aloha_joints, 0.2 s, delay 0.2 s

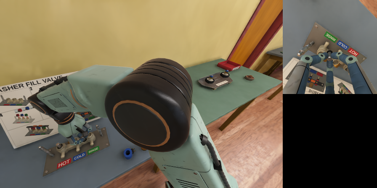R joints -46 23 87 -7 64 -51, 361 373 1038, -1 -1 -100, -18 98 -1, 9, tips 0 -13 146, 11 6 146, -10 6 146. Torso joints 260. Base. Camera 53 182 1516, 70 -25 -67, -33 -94 0
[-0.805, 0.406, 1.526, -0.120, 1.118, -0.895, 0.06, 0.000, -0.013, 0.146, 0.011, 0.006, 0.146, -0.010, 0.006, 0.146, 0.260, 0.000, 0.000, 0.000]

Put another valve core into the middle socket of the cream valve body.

[-0.836, 0.544, 1.296, -0.115, 1.203, -0.886, 0.00, 0.000, -0.005, 0.142, 0.000, 0.000, 0.140, 0.001, -0.001, 0.140, 0.260, 0.000, 0.000, 0.000]
